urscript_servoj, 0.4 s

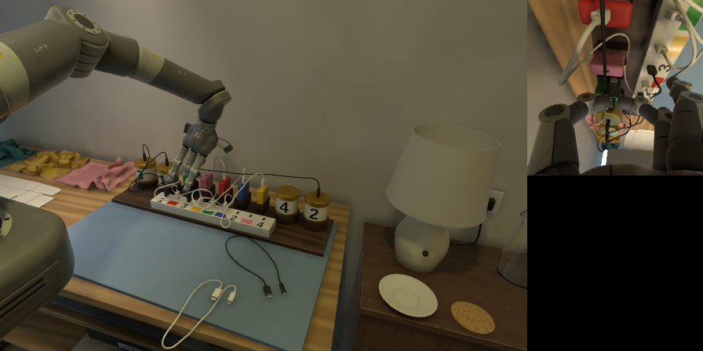R joints -27 77 -50 62 -78 -81 -10, 781 136 144, 8 35 -94, -100 -1 -9, 9, tips 0 -19 159, 30 94 177, 0 13 161, -30 95 177. Torso joints 975. Base. Camera -74 -423 627, 84 30 -45, 36 -93 4
servoj([-0.4716, 1.3445, -0.8678, 1.0900, -1.3677, -1.4102, -0.1778])
rq_move(240)
set_thumb([0.000, -0.019, 0.159])
set_index([0.030, 0.094, 0.177])
set_middle([0.000, 0.013, 0.161])
set_ring([-0.030, 0.095, 0.177])
set_torso([0.975])
set_base([0.000, 0.000, 0.0000])

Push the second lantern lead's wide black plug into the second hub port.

servoj([-0.4505, 1.3510, -0.8655, 1.0918, -1.3645, -1.4110, -0.2011])
rq_move(255)
set_thumb([0.000, -0.013, 0.156])
set_index([0.030, 0.095, 0.177])
set_middle([0.000, 0.005, 0.156])
set_ring([-0.030, 0.094, 0.176])
set_base([0.000, 0.000, -0.0002])
